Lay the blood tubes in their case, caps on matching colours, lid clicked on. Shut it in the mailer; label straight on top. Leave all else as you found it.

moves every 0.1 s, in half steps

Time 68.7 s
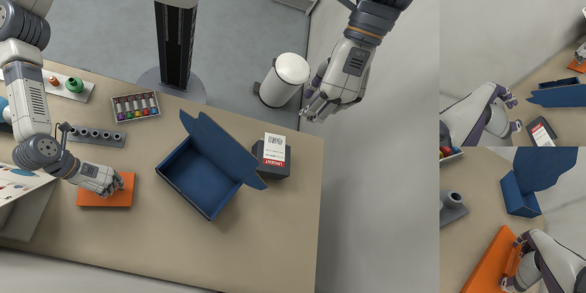C569 R446693277500595469600500500049t515503624i516590625m506544574r490540566l479539559e398636365 L562598309500600500520500598030t515476624i524431625m507430625r490460566l479461560e613574398

Rt500506500i499493500
hold
Ri500493500
Rt500506500i500494500
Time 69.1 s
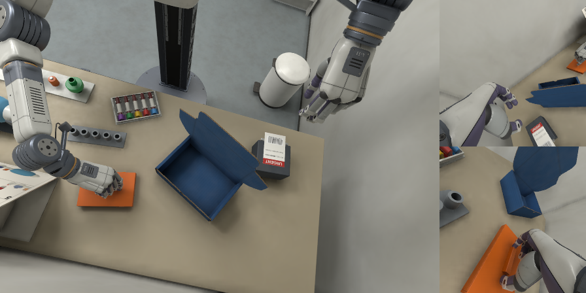C569 R446693277500595469600500500041t514507624i515584625m506544574r490540566l479539559e398636365 L562598309500600500520500598030t515476624i524431625m507430625r490460566l479461560e613574398

Ri500499500
Rt501505500
Rt501503500i500496500
Rt501511500i501486500m500500498r500500498l500501499
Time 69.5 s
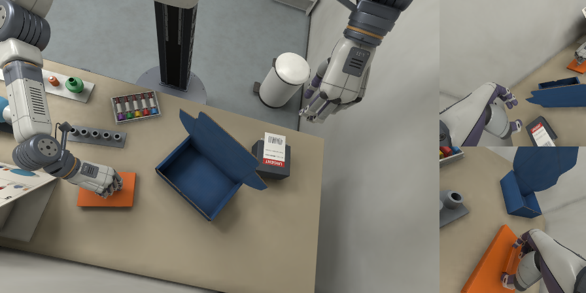C569 R446693277500595469600500500038t514510624i515583625m506544574r490540566l479539559e398636365 L562598309500600500520500598030t515476624i524431625m507430625r490460566l479461560e613574398

Rt502518499i502478498m500500497r500500497l501500497
Rt502522497i502477496m500500497r500500497l501501497
Rt502524497i503477496m500500497r500500497
Rm500500497r500500497l501500498
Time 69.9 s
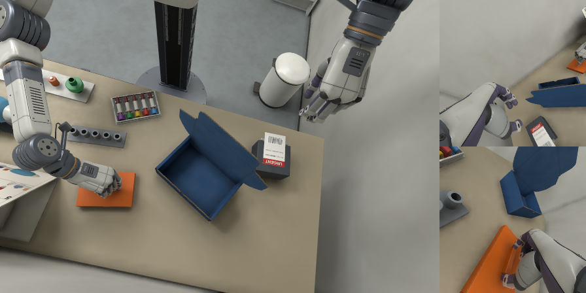C569 R446693277500595469600500500036t514511624i515580625m506544570r490540562l479540556e398636365 L562598309500600500520500598030t515476624i524431625m507430625r490460566l479461560e613574398

Rm500500497r500500497l500500498
Rm500500497r500500497l500500498
hold
R500496500m500500497r500501497l500501498
R500470500
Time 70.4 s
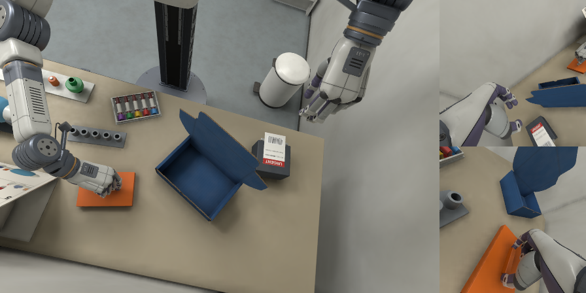C569 R446693277501595469600500500036t514511624i516580625m506544566r490540559l479540553e398636365 L562598309500600500520500598030t515476624i524431625m507430625r490460566l479461560e613574398

R500442504500498500500m500500497l500501498
R507430529500496502500m500501498r499501499e455480507
R515442563502492502500e438490523
R522470590502490504500e434504536
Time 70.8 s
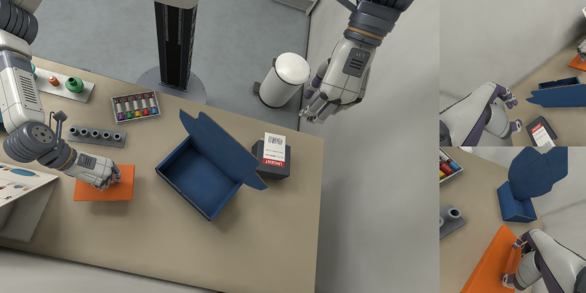C569 R448682282500595469600501503037t514511624i516580626m506545563r490541557l478541552e390634367 L562598309500600500520500598030t515476624i524431625m507430625r490460566l479461560e613574398

R524490602502488504500r500501499l500501499e440514541
R526504608504486504500e448518542
R526502608504486502500e452516542
R528502607502488500500e458514539
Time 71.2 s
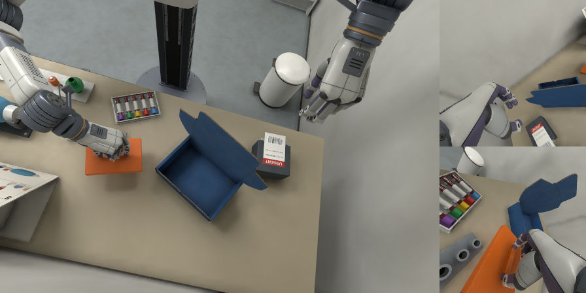C569 R452680303500596471599503511037t514511624i516580626m506545563r490542556l478542551e379636375 L562598309500600500520500598030t515476624i524431625m507430625r490460566l479461560e613574398

R527500610502488500500
R526498608502486498500
R524498608502486498500
R526498608500486496500
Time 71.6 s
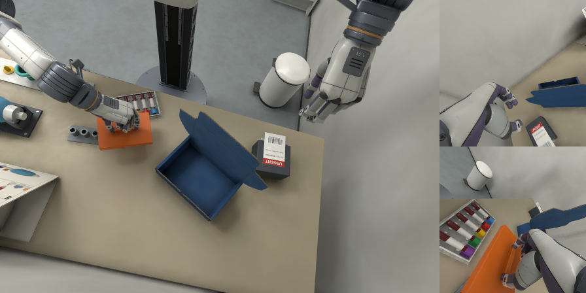C569 R457680324504596471598502520037t514511624i516580626m506545563r490542556l478542551e371639383 L562598309500600500520500598030t515476624i524431625m507430625r490460566l479461560e613574398

R526496608500488496500
R524496606500486496500t503524496i501478496r500501500
R521500596500488496500
R515516565500492498500
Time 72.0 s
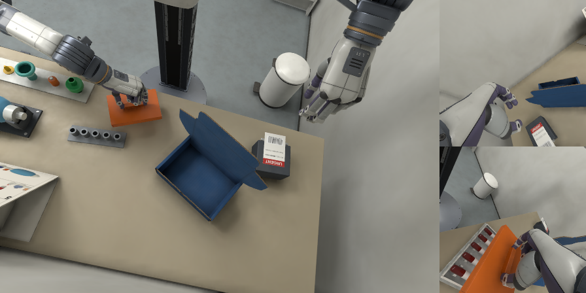C569 R462680345508595471596500528036t515511624i515580625m506545563r490543556l478542551e366641390 L562598309500600500520500598030t515476624i524431625m507430625r490460566l479461560e613574398

R510528533500496498500
R503524508
R500512500
hold
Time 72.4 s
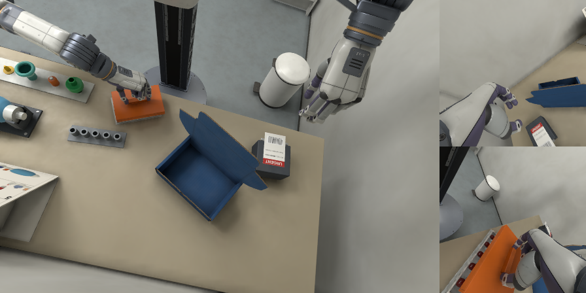C569 R463684349510595470595500530036t516511624i514580625m506545563r490543556l478542551e366644393 L562598309500600500520500598030t515476624i524431625m507430625r490460566l479461560e613574398

hold
Rt500523497
hold
hold
